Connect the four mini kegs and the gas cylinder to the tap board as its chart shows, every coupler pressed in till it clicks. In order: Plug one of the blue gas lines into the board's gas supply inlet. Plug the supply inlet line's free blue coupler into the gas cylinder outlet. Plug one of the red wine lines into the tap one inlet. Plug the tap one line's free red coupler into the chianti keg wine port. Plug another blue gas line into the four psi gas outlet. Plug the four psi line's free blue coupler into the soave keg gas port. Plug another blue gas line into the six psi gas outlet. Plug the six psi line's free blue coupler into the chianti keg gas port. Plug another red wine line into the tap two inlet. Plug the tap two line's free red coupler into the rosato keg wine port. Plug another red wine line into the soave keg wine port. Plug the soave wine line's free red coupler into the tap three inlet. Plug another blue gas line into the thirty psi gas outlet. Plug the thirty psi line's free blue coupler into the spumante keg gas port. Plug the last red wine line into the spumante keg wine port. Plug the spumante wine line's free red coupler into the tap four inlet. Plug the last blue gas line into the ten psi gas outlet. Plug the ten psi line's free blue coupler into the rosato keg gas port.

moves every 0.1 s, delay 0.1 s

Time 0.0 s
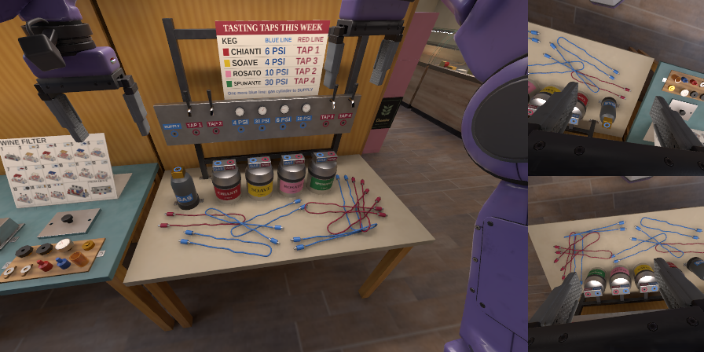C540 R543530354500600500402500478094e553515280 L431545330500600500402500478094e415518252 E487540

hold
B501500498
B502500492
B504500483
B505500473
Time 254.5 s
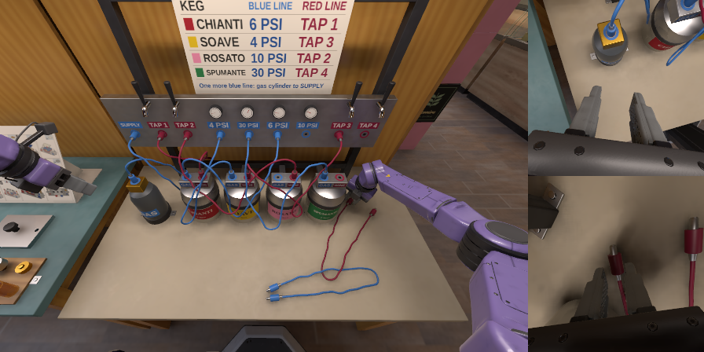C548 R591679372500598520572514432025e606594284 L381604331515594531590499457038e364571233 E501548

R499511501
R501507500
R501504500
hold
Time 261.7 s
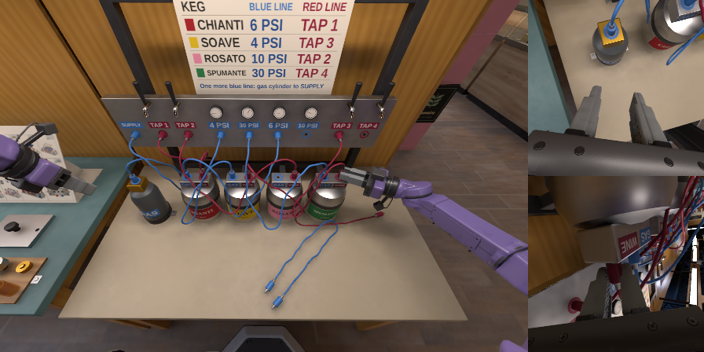C548 R565626365415512551449500414017e625595258 L381604331515594531590499457038e365570233 E501548

hold
R501510500
R501505500499500499500
R500500500500500500500
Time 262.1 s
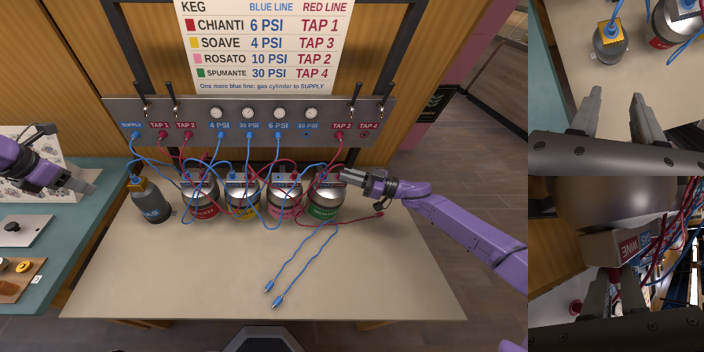C548 R565627365415512551449500414017e625596258 L381604331515594531590499457038e365570233 E501548

R500499500
R500499500500500500500
hold
hold
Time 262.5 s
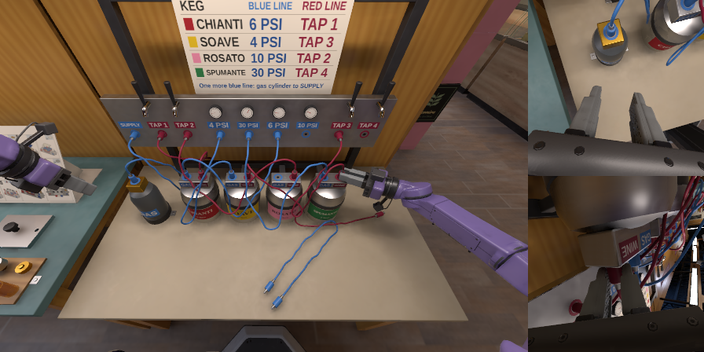C548 R564626364415512551449500414017e625595257 L381604331515594531590499457038e364570233 E501548

R500499500500500500521
hold
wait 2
R501500499
R507500496
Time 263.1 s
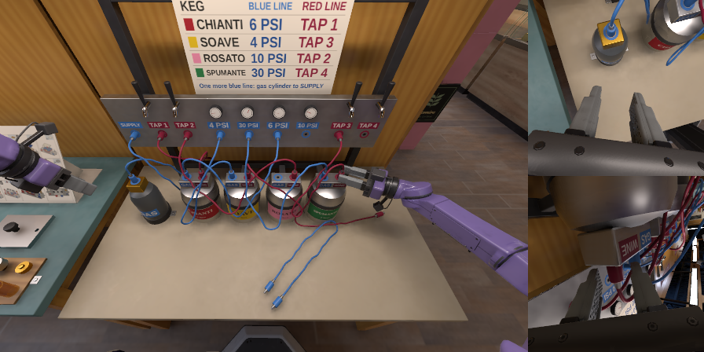C548 R564626364415512551449500414038e625595257 L381604331515594531590499457038e364570233 E501548

R514500491
R524504484499498497500
R531510476497496492500
R536520470493493485500
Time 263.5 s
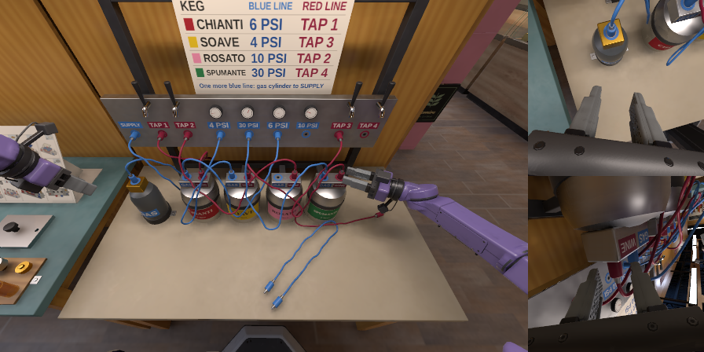C548 R570627360414514550450500413038e627592253 L381604331515594531590499457038e364570233 E501548

R538528467491491479500
R536534469490490473500
R533537473491490470500
R529538479492491468500
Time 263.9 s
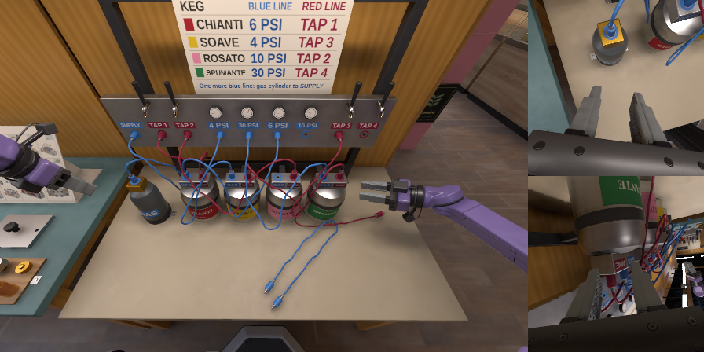C548 R582635350416537540458503409038e630587249 L381604331515594531590499457038e364570233 E501548

R527537484494492466500
R524535490496493465500
R523532495498493465500
R521529499500492465500
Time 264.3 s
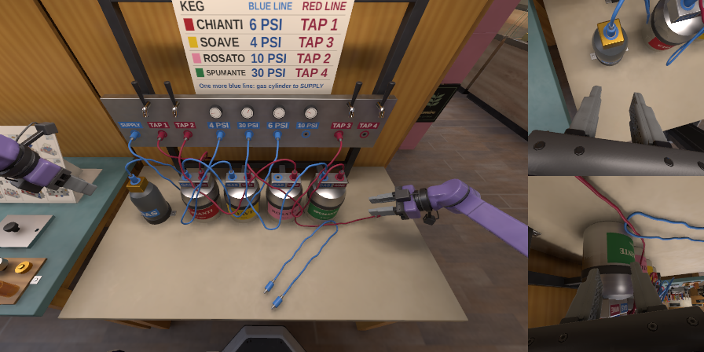C548 R592649344435570528470510405038e630584249 L381604331515594531590499457038e364570233 E501548

R520526502500491465500e497504509
R518522504501491465500
R517518506501491465500
R516514508501490465500
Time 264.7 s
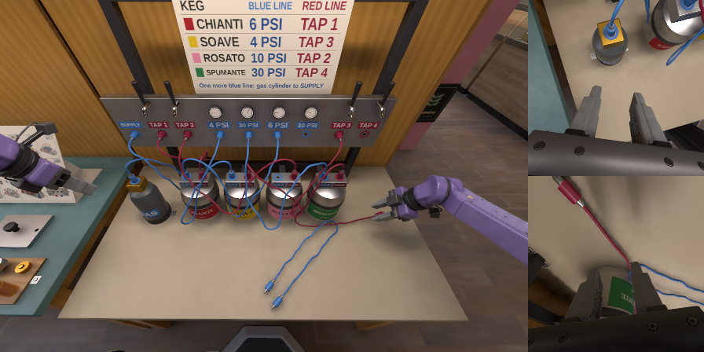C548 R600659344472593522489520403038e629584253 L381604331515594531590499457038e364570233 E501548

R515511509500489465500
R513508510499489465500
R511505512498489465500
R509502512497489466500
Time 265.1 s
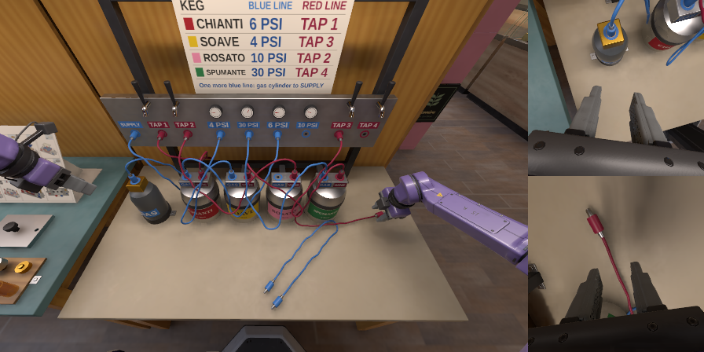C548 R606663347510597521511519403038e626586261 L381604331515594531590499457038e364570233 E501548

R508499513496489466500
R506498512496490469500
R504498511496492474500e482504527
R500503509497494482500e485506520
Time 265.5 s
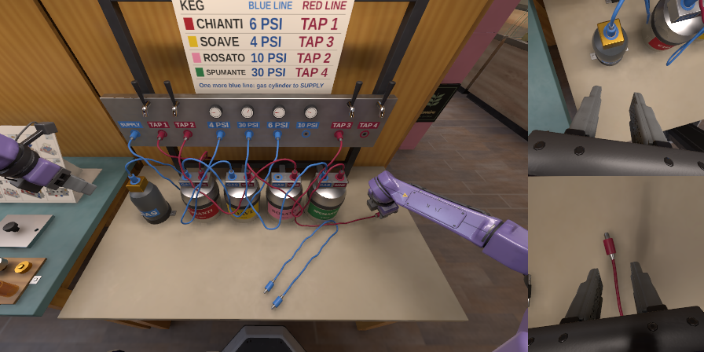C548 R609663351545587520529506405038e620587271 L381604331515594531590499457038e364570233 E501548

R496508507498497489500e487508515
R496508504
hold
R500501501
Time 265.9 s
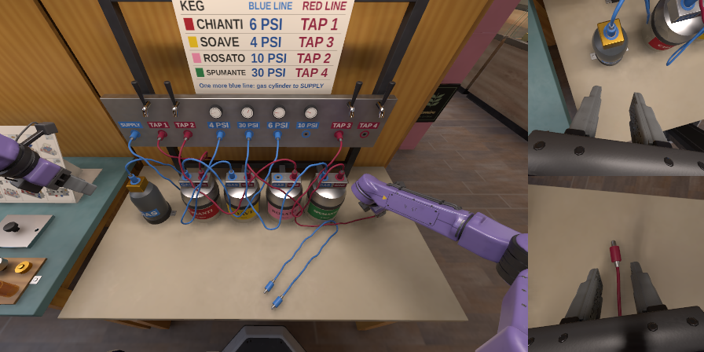C548 R608665353555581519533500406038e617589275 L381604331515594531590499457038e364570233 E501548

hold
hold
R505505502
R510510504501499499500
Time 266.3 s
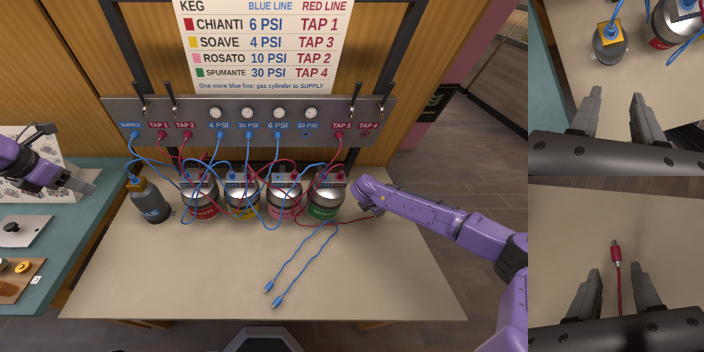C548 R608666353555581519533500406038e616589275 L381604331515594531590499457038e364570233 E501548

R518518506501499498500
R521523507502499497500
R521526506501500497500
R516525505501500497500
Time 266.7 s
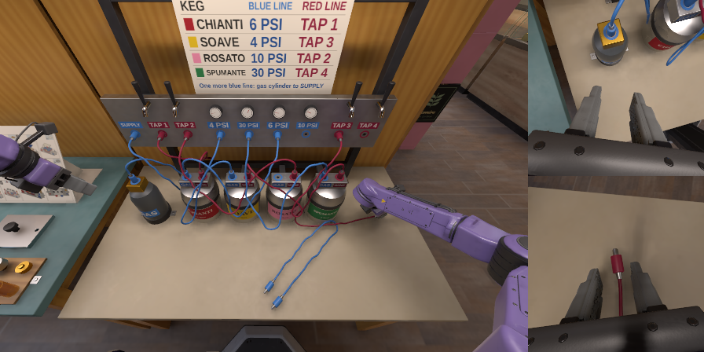C548 R615674356557579521534500406038e615593276 L381604331515594531590499457038e364570233 E501548

R510520504
R506516502
R502511501
R501508500
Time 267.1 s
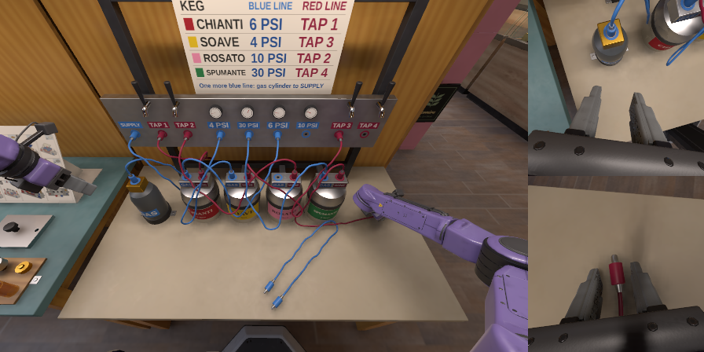C548 R618680357559578521534500406038e612596277 L381604331515594531590499457038e364570233 E501548

hold
hold
hold
R500500500500500500462
hold
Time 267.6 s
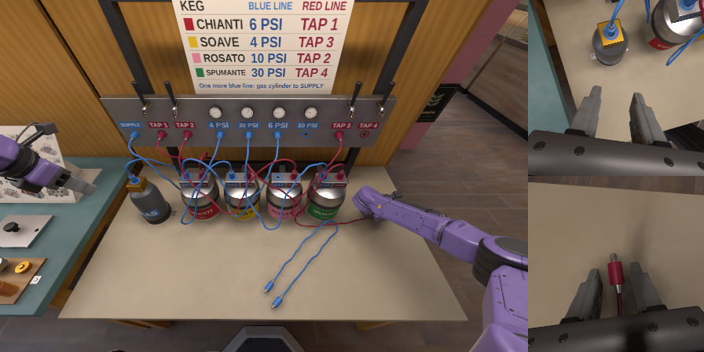C548 R618681357559578521534500406038e612596277 L381604331515594531590499457038e364570233 E501548

hold
hold
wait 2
R500493497501499500500
R499486494501498501500
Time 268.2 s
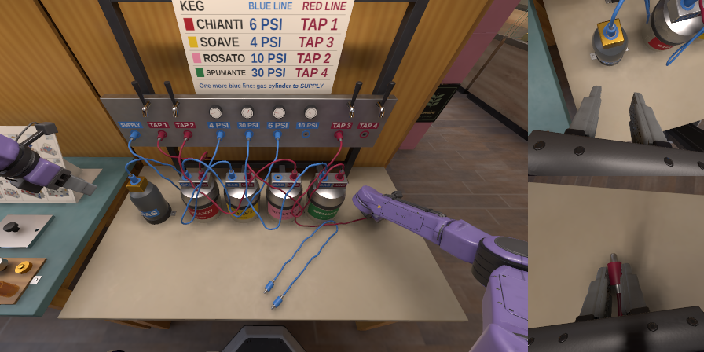C548 R618681357559578521534500406017e612596277 L381604331515594531590499457038e364570233 E501548

R497477490503494506500
R493473487506489511500
R489466483509483515500
R486460479510479517500
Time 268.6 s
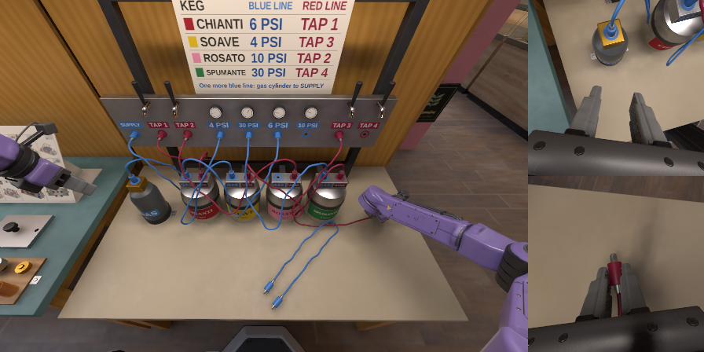C548 R616673353550581530542508410017e622589266 L381604331515594531590499457038e364570232 E501548

R483453476511477518500
R482450475511477518500
R482447474511477516500
R482445474511477515500
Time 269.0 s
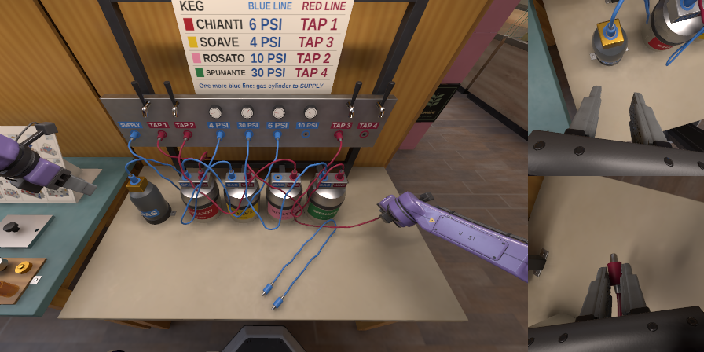C548 R611659346525583549559527424017e630581248 L381604331515594531590499457038e364570233 E501548

R482441476511477513500
R482439481511478512500
R481436490511478510500e496484459
R480437499510479509500e496489475
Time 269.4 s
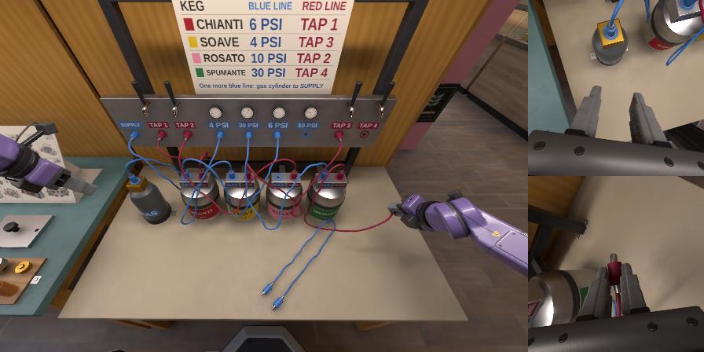C548 R604636337492576564572549450017e632572222 L381604331515594531590499457038e364570233 E501548

R479439515510479508500
R478444530509480507500
R478453547508482507500
R479464557507484506500
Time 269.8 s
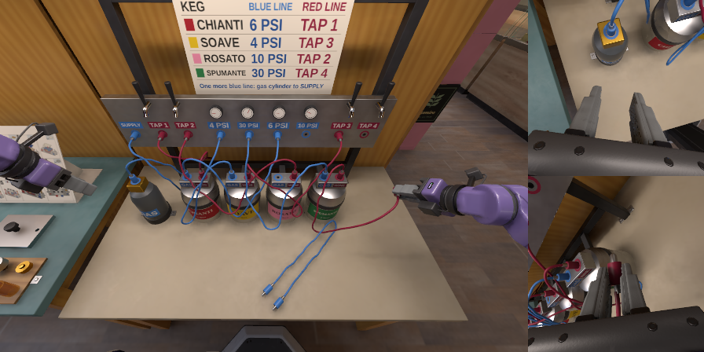C548 R596614343469567568576560476017e633572226 L381604331515594531590499457038e364570233 E501548

R481477564506487507500
R483484566505488506500
R486492561503490506500e486512564
R489497553503492505500
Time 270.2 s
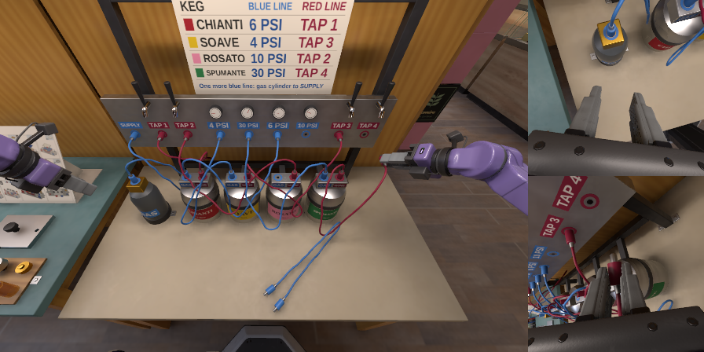C548 R590606365452560564574567493017e630576250 L381604331515594531590499457038e364570232 E501548

R493502541502495504500
R496503530502497503500
R499502517501498502500
hold
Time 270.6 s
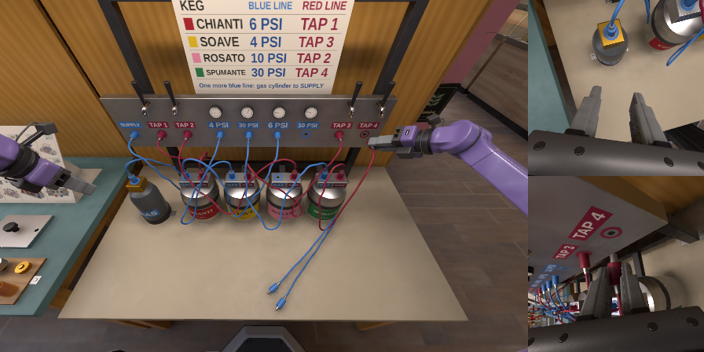C548 R587606379444556562571571500017e626579262 L381604331515594531590499457038e364570232 E501548

hold
hold
hold
hold
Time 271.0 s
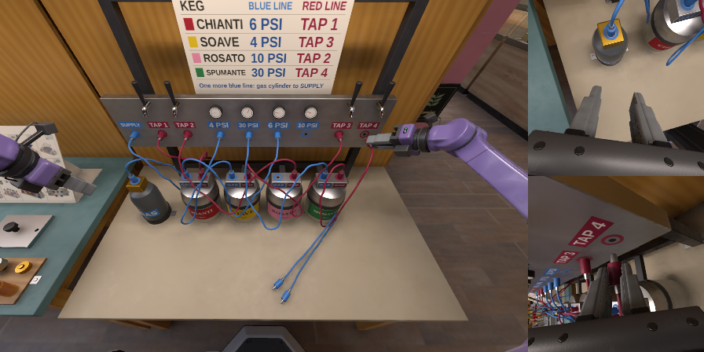C548 R587606380444555562570571501017e626579263 L381604331515594531590499457038e364570233 E501548

hold
R500501506498500500500
R501501511497500500500
R501501513
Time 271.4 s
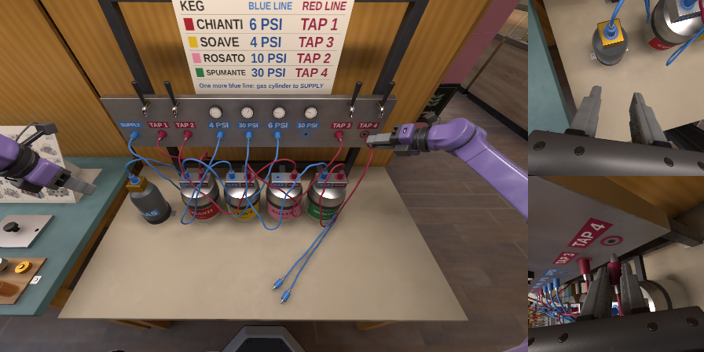C548 R587606382444556561570571500017e625579264 L381604331515594531590499457038e364570233 E501548

R500501511
R500500507
R500499506
R500499505
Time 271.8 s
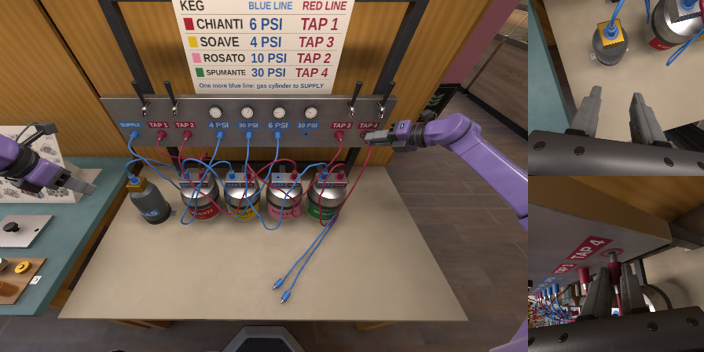C548 R587606385444557560570571499017e623579268 L381604331515594531590499457038e364570233 E501548

R500499505
R501500504
hold
hold
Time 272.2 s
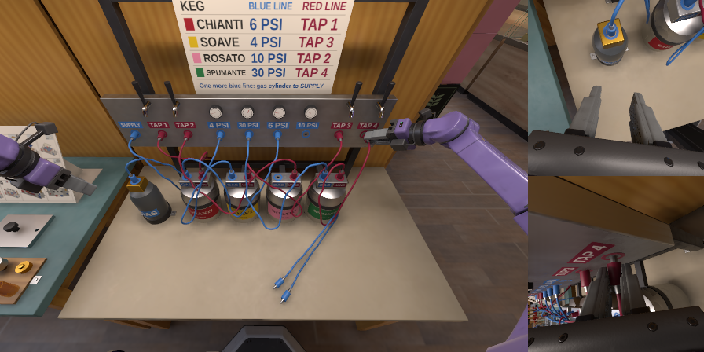C548 R587606387444557560570571499017e622579270 L381604331515594531590499457038e364570233 E501548

hold
R501500504
R500501507501501499500
R500501509
R500501509502502500500
R501501510502502500500
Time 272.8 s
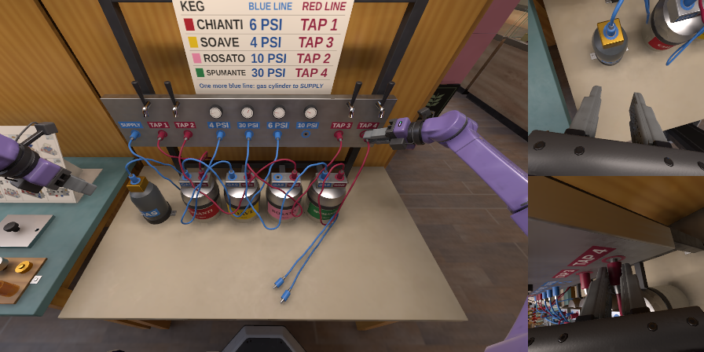C548 R587606388444557560571571499017e621579271 L381604331515594531590499457038e364570233 E501548

R501501512
hold
hold
R501501504501501500500
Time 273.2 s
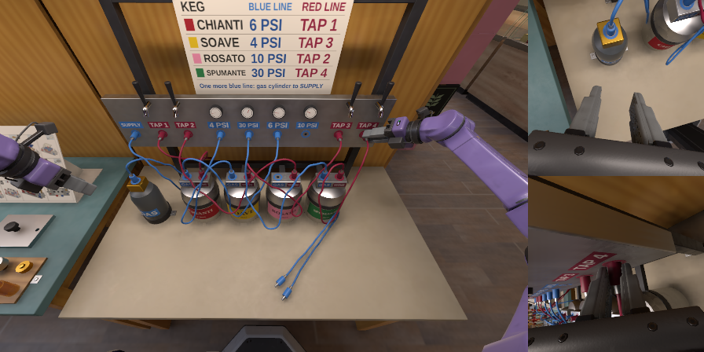C548 R587606390444557561571571499017e620579273 L381604331515594531590499457038e364570234 E501548

R501500501500500500500
R501500500
hold
hold
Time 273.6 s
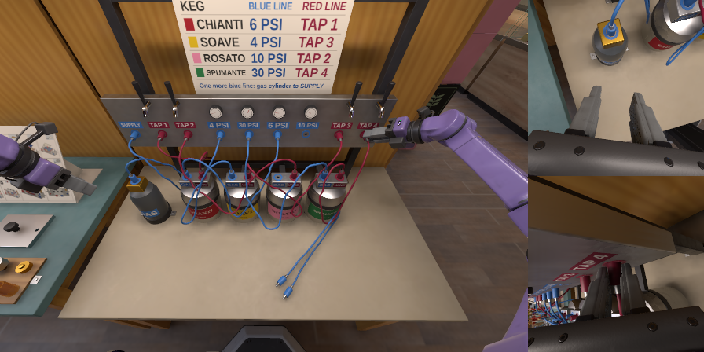C548 R587606389444557560571571499017e621579272 L381604331515594531590499457038e364570233 E501548

hold
R500500501500500500521
hold
R500501500
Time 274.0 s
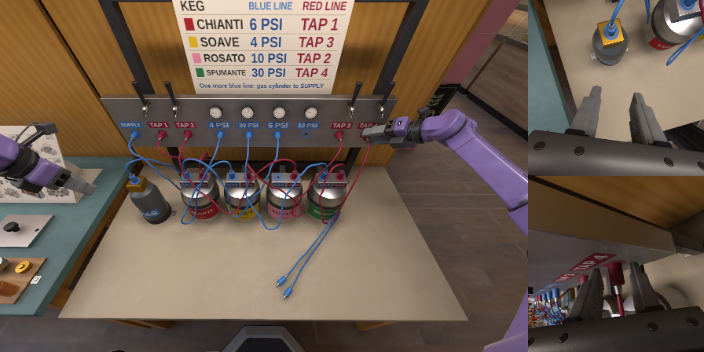C548 R587606389444557560571571499038e620579272 L381604331515594531590499457038e364570233 E501548

hold
R502498496
R505492492
R507484483
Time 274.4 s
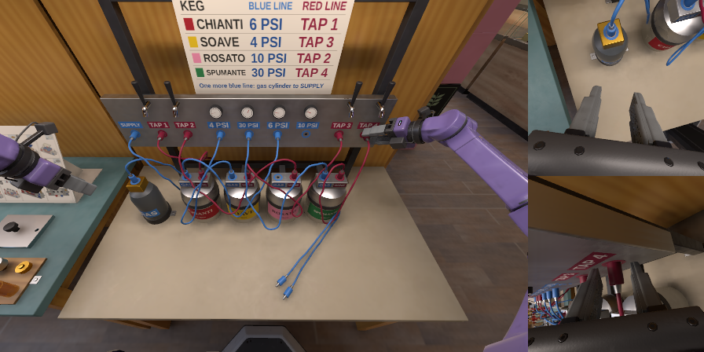C548 R588606388444557560571571499038e621578271 L381604331515594531590499457038e364570233 E501548

R508475472
R501469459501498499500
R491465447501494498500
R479469441502488495500
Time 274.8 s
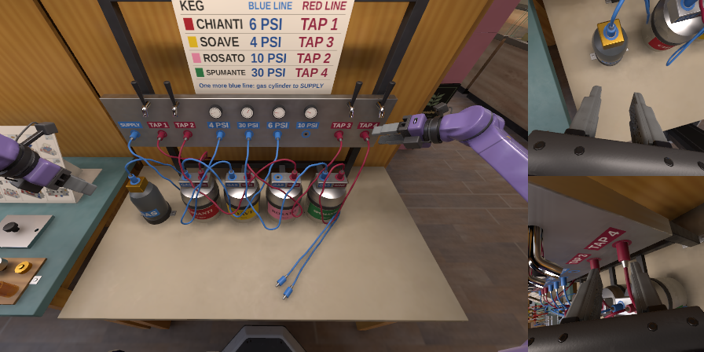C548 R589597377444557560571570500038e626576263 L381604331515594531590499457038e364570232 E501548

R470476440504481492500
R464485442507475489500
R461492445509471487500
R459497449512470487500
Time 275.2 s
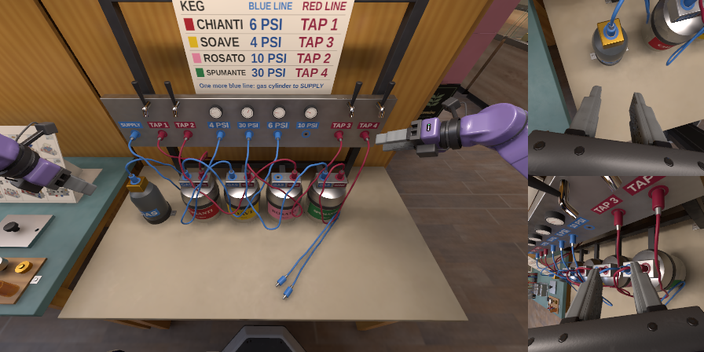C548 R579589356438560551576561521038e631573249 L381604331515594531590499457038e364570233 E501548

R459502452513470487500
R458507455515471487500
R458512458516471488500
R458518462517471489500
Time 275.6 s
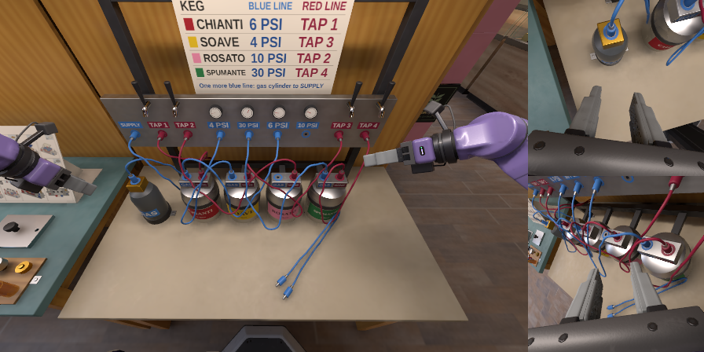C548 R562591338432564537569538561038e632573242 L381604331515594531590499457038e364570233 E501548

R458523464517470489500
R458528467517471489500
R459531468517471490500
R460536471516471491500
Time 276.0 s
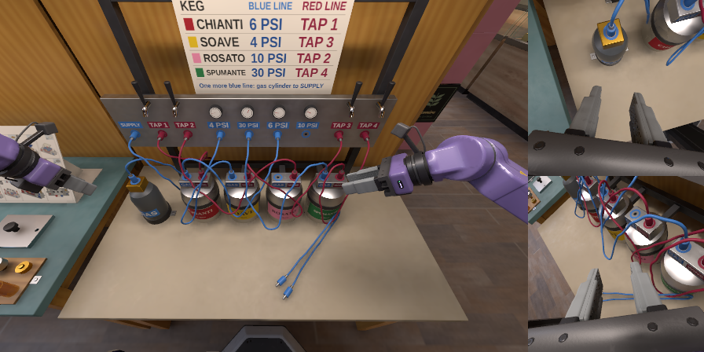C548 R547600325430567526545514588038e632573242 L381604331515594531590499457038e364570233 E501548

R461541472516471492500
R462546473514472493500
R464549474513472493500e494513523
R467551475511472493500e492516528
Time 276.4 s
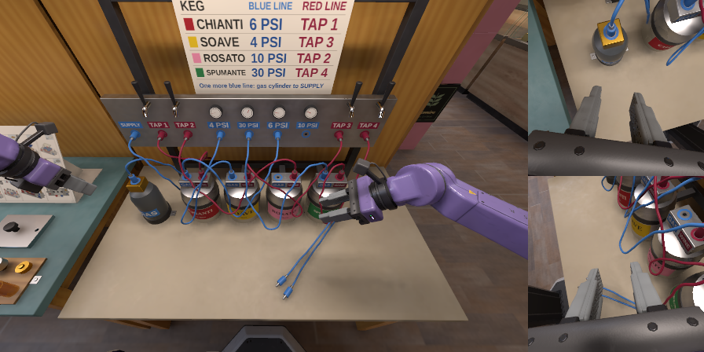C548 R535614317429569515516495599038e631575247 L381604331515594531590499457038e364570233 E501548

R469554475509471494500
R473557474506471494500
R477559473503471494500
R482559471500470494500
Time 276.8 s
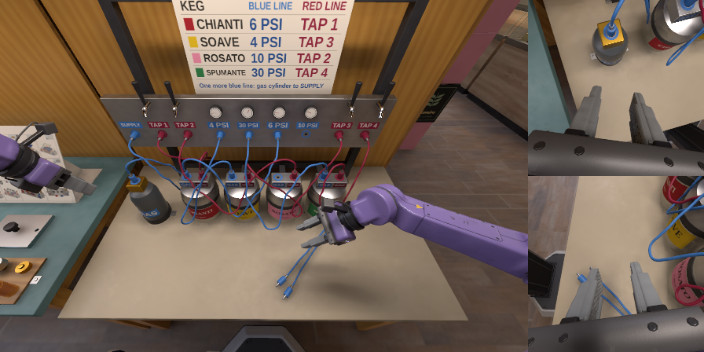C548 R523634307433574497478485596038e628581258 L381604331515594531590499457038e364570233 E501548

R488557469497469494500
R494551469494470494500
R500543471493474495500
R503532475492479495500e483514519
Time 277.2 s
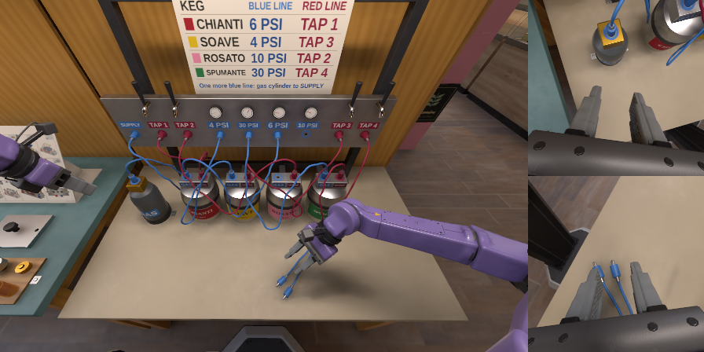C548 R519654296445578470443491582038e620588270 L381604331515594531590499457038e364570233 E501548

R505523480493484496500
R505513486495489497500
hold
hold
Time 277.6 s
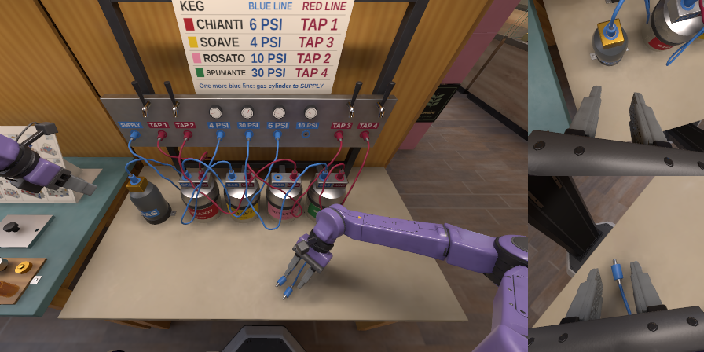C548 R521662289455577454428500570038e615592276 L381604331515594531590499457038e364570233 E501548

R500500500
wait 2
R499507498499499501500
R497514496498498502500
R495524493496496504500
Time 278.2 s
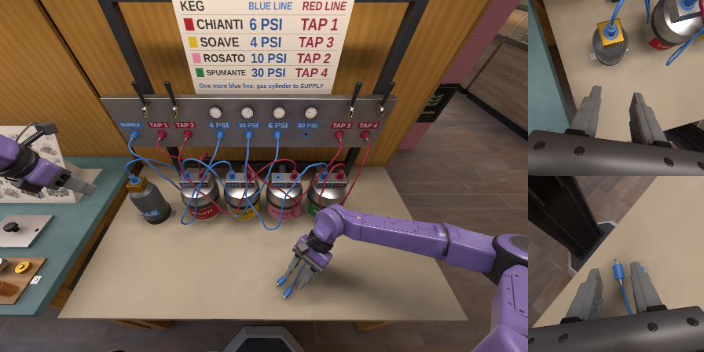C548 R521664289456576453427500569038e614594277 L381604331515594531590499457038e364570233 E501548

R495530492495495505500
R495532492495496505500
R497529494496497504500
R498523496
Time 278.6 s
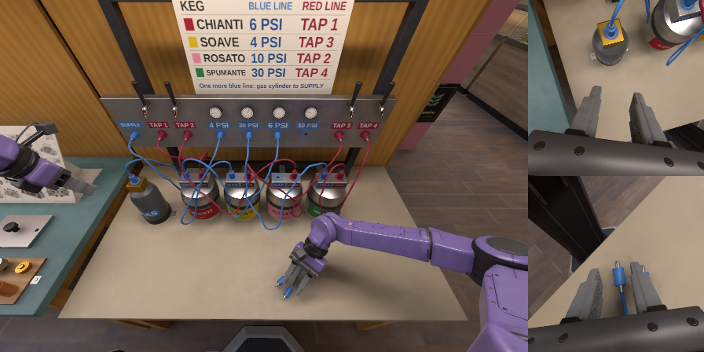C548 R519674286454570446424500565038e609600279 L381604331515594531590499457038e364570233 E501548

R499517498
R500512499
R500508500
hold
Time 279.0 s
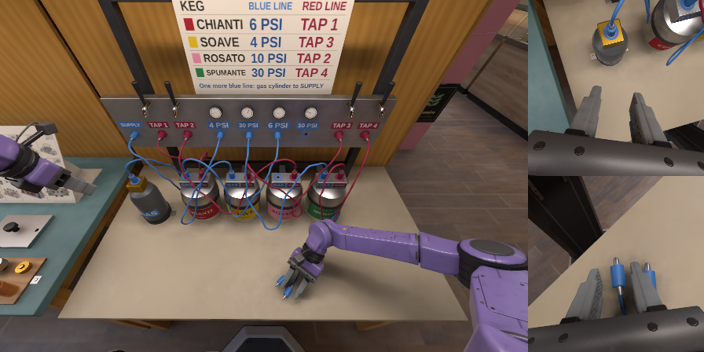C548 R518680285454569444423500564038e608602279 L381604331515594531590499457038e364570233 E501548

hold
hold
R500500500500500500462
hold
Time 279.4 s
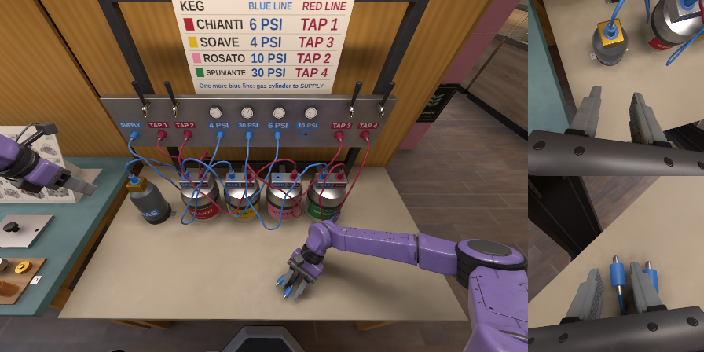C548 R518681285454569445423500564038e607602279 L381604331515594531590499457038e364570233 E501548

hold
hold
hold
hold
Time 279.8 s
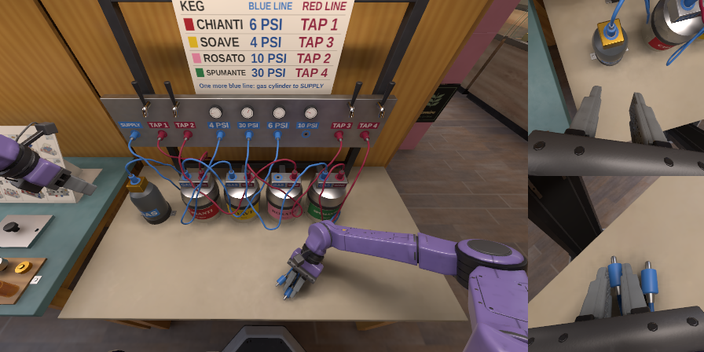C548 R518681285454569445423500564017e607602279 L381604331515594531590499457038e364570233 E501548

R500492500
R501482499
R501467498
R502455496500501499500
R503444497500506494500
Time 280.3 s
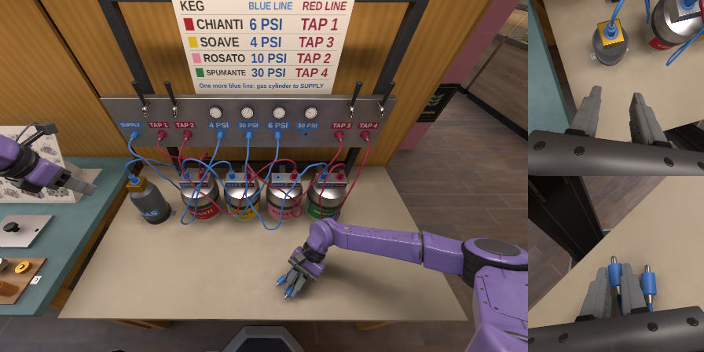C548 R518673285454569445423500564017e611598278 L381604331515594531590499457038e364570232 E501548

R505438499501512487500
R507438502501518482500e518469490
R509441505501523479500
R509446508500526479500
